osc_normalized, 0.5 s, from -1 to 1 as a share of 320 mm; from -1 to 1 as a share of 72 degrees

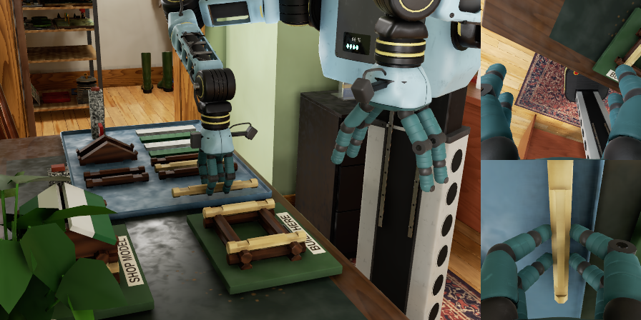R 354 -219 32, 0 0 -100, 45 89 0, 14, tips 19 -15 131, 19 15 131, -19 15 130, -19 -15 130. L 508 263 254, 0 0 -100, 0 -100 0, 112, tips 19 66 131, 19 -66 131, -19 -66 131, -19 66 131. Base. Camera 1165 617 527, -68 -64 -35, -69 72 1

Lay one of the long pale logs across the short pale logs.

[0.140, 0.172, 0.140, -0.001, 0.001, 0.464, 1.00, 0.000, 0.000, 0.000, 0.000, 0.004, 0.001, 0.000, 0.003, 0.000, 0.000, 0.000, 0.000, 0.000, 0.000, 0.000, 0.000, 0.000, 0.000, -1.00, 0.000, 0.000, 0.000, 0.000, 0.000, 0.000, 0.000, 0.000, 0.000, 0.000, 0.000, 0.000, 0.000, 0.000, 0.000]
